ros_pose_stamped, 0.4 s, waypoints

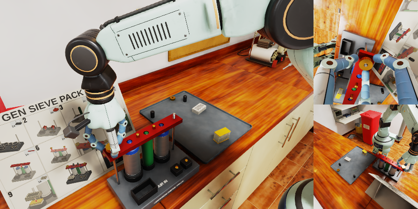R 456 386 197, 0 0 -100, 96 -27 0, 37, tips 0 -26 146, 23 13 146, -23 13 146. Base. Camera 98 545 570, 62 -56 -55, -68 -73 -2
pose: {position: {x: 0.4556, y: 0.3858, z: 0.1974}, orientation: {x: 0.797, y: 0.604, z: 0.000, w: 0.002}}
gripper: {position: 0.0367}
thumb: {thumb_x: 0.0000, thumb_y: -0.0262, thumb_z: 0.1464}
index: {index_x: 0.0227, index_y: 0.0134, index_z: 0.1465}
middle: {middle_x: -0.0231, middle_y: 0.0130, middle_z: 0.1465}
base: {forward: 0.0000, left: 0.0000, turn_left: 0.000}

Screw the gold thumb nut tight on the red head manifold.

pose: {position: {x: 0.4555, y: 0.3860, z: 0.1974}, orientation: {x: 0.456, y: 0.890, z: -0.002, w: 0.004}}
gripper: {position: 0.0366}
index: {index_x: 0.0222, index_y: 0.0127, index_z: 0.1464}
middle: {middle_x: -0.0227, middle_y: 0.0126, middle_z: 0.1464}
base: {forward: -0.0002, left: -0.0001, turn_left: 0.000}
